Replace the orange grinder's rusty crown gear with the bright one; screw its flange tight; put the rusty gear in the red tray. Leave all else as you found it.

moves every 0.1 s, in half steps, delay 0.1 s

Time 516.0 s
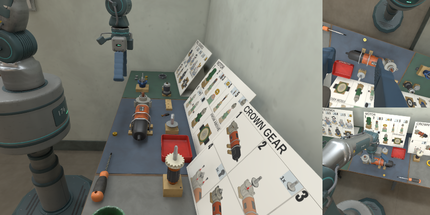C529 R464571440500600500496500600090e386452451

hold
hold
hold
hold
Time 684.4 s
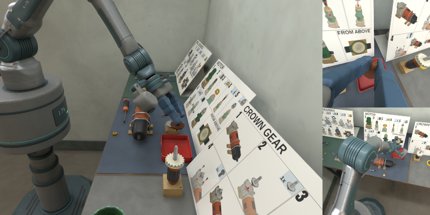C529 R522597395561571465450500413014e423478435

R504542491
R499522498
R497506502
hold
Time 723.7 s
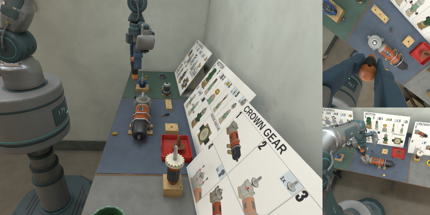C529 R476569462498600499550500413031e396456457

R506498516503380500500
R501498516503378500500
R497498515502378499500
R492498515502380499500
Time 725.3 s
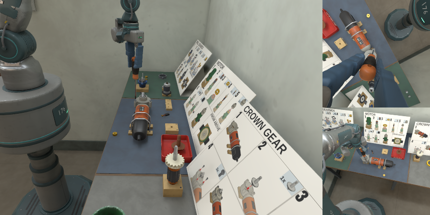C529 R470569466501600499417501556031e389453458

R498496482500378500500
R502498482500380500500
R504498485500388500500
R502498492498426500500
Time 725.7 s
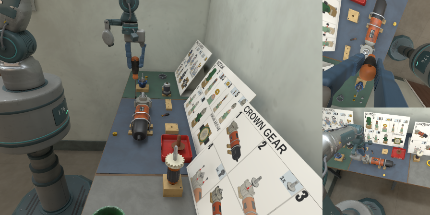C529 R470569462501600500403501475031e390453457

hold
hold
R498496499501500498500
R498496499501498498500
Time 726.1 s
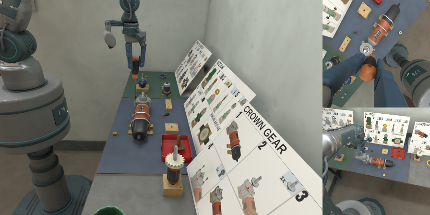C529 R470569462501600499407501463031e390453457

hold
hold
R496502500502506501500
R493508501501510503500
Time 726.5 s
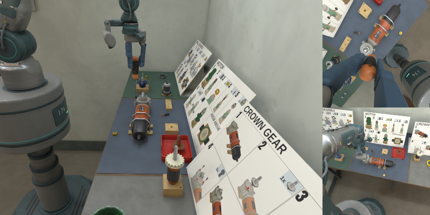C529 R470569462501600500407501463031e390453457

R494510500501508503500
R495510502502510501500
R495506507501548498500
R494506513500592500500
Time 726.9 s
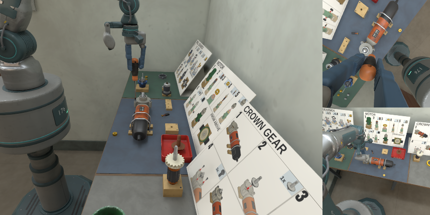C529 R470571462501600501404501471031e391453457

R494506517502616500500
R498506518502620500500
R501506516502622498500
R505506515504622498500
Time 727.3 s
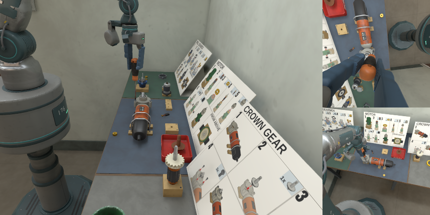C529 R469571466501600499419501559031e390453459

R508506514503622498500
R511506512503622497500
R513506510502622497500
R515506505501620496500
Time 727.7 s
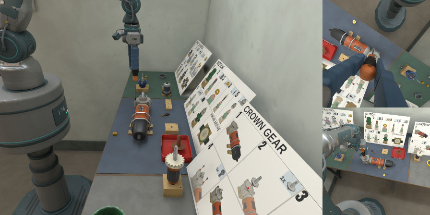C529 R471571468501600499482501598031e392454459

R516506501502620496500
R516506496501622496500
R514506493500622496500
R512506490500622496500
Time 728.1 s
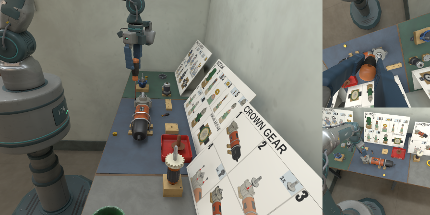C529 R475571468501600498571501570031e395456460

R510506487500622497500
R507506485499622497500
R502506482499622497500
R500506482498622498500
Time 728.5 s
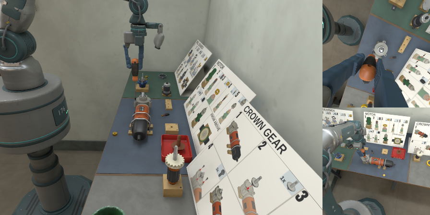C529 R477571466500600498600500502031e397456459

R496506482500622498500
R493506483500622500500
R488506484500622500500
R486504488500614500500
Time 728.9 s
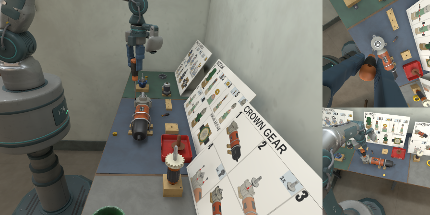C529 R477571462499600499566500425031e397456458

R489494495499574502500
R494486499
R496484501
R498490499500492500500
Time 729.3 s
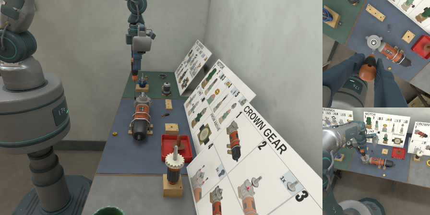C529 R475570461498600500529500404031e395456457

R501494502501452498500
R508496509501408498500
R507498514500384500500
R506498516500380500500
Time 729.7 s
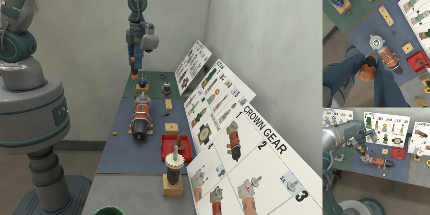C529 R477569462499600499567500425031e396456458

R500498518501378499500
R496496516502378499500
R492498515502380499500
R491498515502380500500
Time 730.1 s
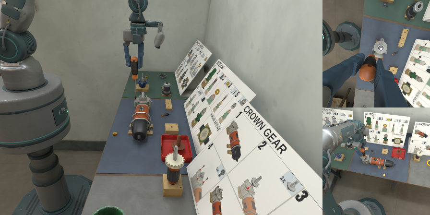C529 R477569466501600498599500514031e395456459

R488498513502378502500
R484496509499378502500
R481496507500378500500
R480496503501378501500
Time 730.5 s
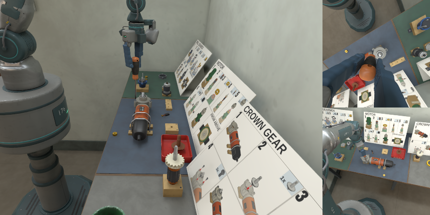C529 R474569469502600499553500585031e393455460

R480498498501378502500
R482498496501378502500
R483498492500378500500
R485496488500378500500
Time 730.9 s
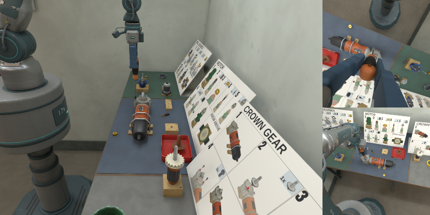C529 R471569468502600500469500595031e390453459

R488498486499378502500
R490496485499378502500
R494498483499378501500
R496496483500378500500
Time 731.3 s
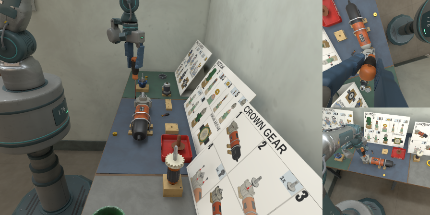C529 R469569465500600501407500537031e389453458

R501498482500378500500
R503498483500386498500
R503498490500428498500
R499496498498472499500
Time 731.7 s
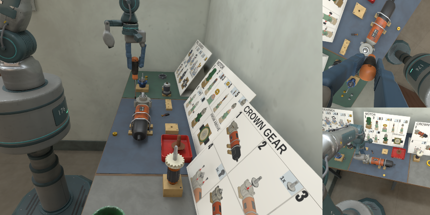C529 R470569462500600501406501467031e390453457

R498496499
R498498499500498500500
R498498499
hold
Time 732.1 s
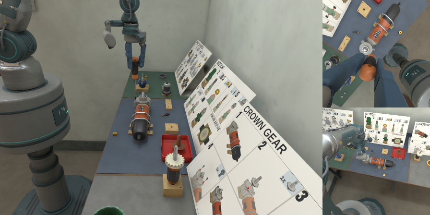C529 R470569462500600500408500462031e390453457

hold
R499500502
R499506502
R499510502
R497510501501508498500
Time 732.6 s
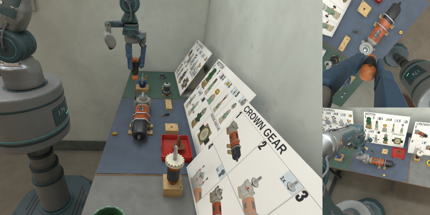C529 R470571462500600500408500462031e391454457

R495506507501548498500
R493506512501594498500
R495506517502618499500
R499506518502622498500
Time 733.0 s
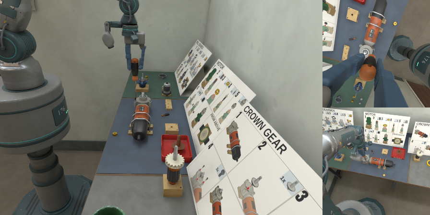C529 R469571464501600500400501505031e391454458

R503506518502622498500
R505506517503624497500
R507506514502624496500
R512506511501622496500
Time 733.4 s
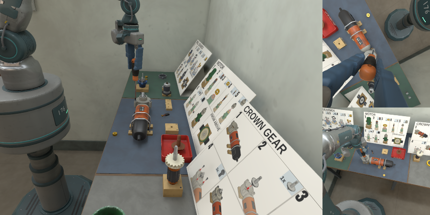C529 R470571467501600499449502586031e391454459

R514506508502622497500
R515506505502622494500
R516506502501624494500
R516506498501624494500
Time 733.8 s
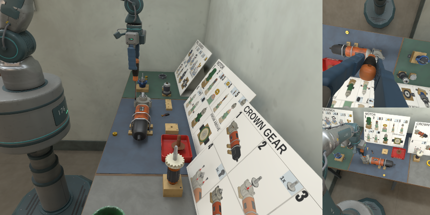C529 R473571469500600498533502595031e394455460

R514506493501622496500
R513506490500622496500
R510506487499624496500
R507506486499624494500
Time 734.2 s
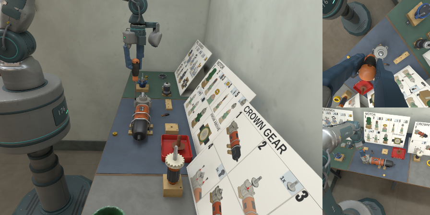C529 R476571468499600498589502546031e396456460

R505506482500622496500
R503506482500622498500
R499506482500624498500
R493506483499624498500
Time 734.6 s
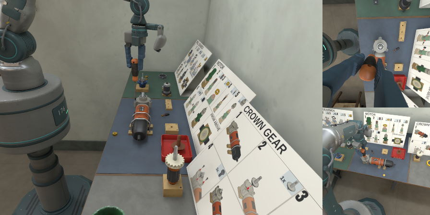C529 R478571464498600499587501451031e398457458

R488506486498624497500
R487504488499616499500
R490494493498574499500
R495486498500530500500
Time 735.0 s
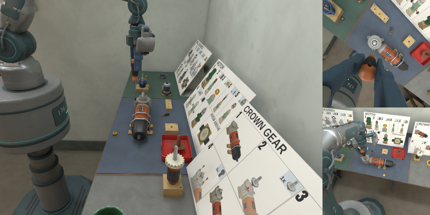C529 R476571461498600499531500405031e397456457

R496484501
R496488501500492500500
R501494504500452500500
R508496509500408500500
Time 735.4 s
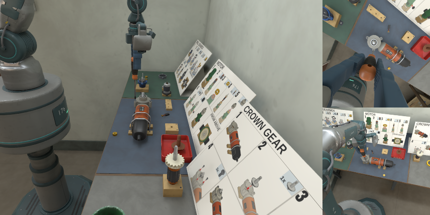C529 R476569461498600499534500406031e395456457

R509498513500384500500
R506498516503378500500
R499498517503378500500
R495498516502380499500
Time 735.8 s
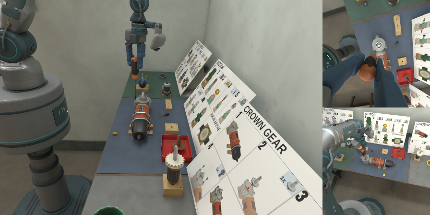C529 R478569464499600498592500461031e397456458

R492498515502380499500
R489498515502378500500
R488496513502378500500
R486496510500378500500
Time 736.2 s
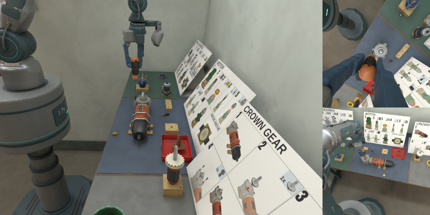C529 R476569468501600499589500545031e395456459

R482496505499378502500
R480498503500378503500
R481498500501380502500
R482498496501380502500
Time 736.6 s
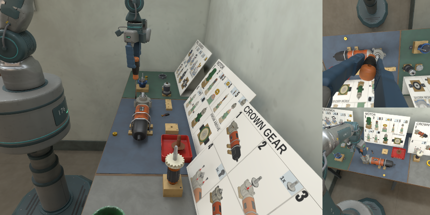C529 R473569469501600499512501599031e392454460

R483496492500378500500
R485496489500378500500
R486498485499378502500
R489498484499378502500
